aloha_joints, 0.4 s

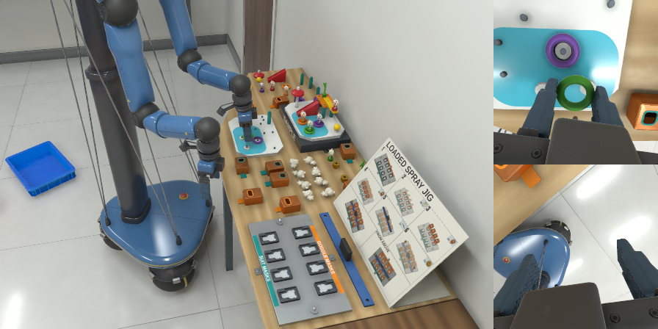R joints 31 2 110 0 -112 -28, 388 -403 903, 0 0 -100, -5 -100 0, 94. L joints -39 14 89 -6 -98 51, 451 -55 867, 13 3 -99, 22 -98 0, 43. Torso joints 736. Base. Camera 680 -1437 1894, -13 75 -64, 98 18 1
[-0.684, 0.239, 1.548, -0.111, -1.704, 0.883, 0.46, 0.545, 0.040, 1.925, -0.001, -1.962, -0.491, 1.00, 0.736, 0.000, 0.000, 0.000]

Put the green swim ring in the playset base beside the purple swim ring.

[-0.723, 0.267, 1.445, -0.113, -1.631, 0.969, 0.39, 0.546, 0.040, 1.924, 0.000, -1.962, -0.492, 1.00, 0.736, 0.000, 0.000, 0.000]
